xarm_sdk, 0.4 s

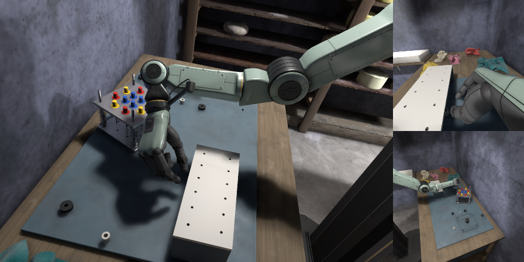R 604 234 968, -60 20 -77, 30 95 1, 9, tips 20 36 149, 21 76 150, 8 52 90, -13 48 80. Base. Camera 547 664 1493, 5 -75 -66, -98 -17 12
arm.set_servo_cartesian([603.6, 234.0, 968.1, 179.6, -39.5, 162.6])
arm.set_gripper_position(64)
arm.move_thumb(19.8, 36.3, 148.6)
arm.move_index(21.0, 75.7, 150.1)
arm.move_middle(7.7, 52.4, 89.7)
arm.move_ring(-13.3, 48.4, 79.7)
base.move(0.0, 0.0, 0.0)

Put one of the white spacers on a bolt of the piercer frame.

arm.set_servo_cartesian([598.5, 237.5, 950.4, 179.4, -40.5, 163.3])
arm.set_gripper_position(63)
arm.move_thumb(19.5, 36.1, 148.8)
arm.move_index(20.9, 75.5, 150.1)
arm.move_middle(7.6, 52.3, 89.8)
arm.move_ring(-13.3, 48.8, 79.5)
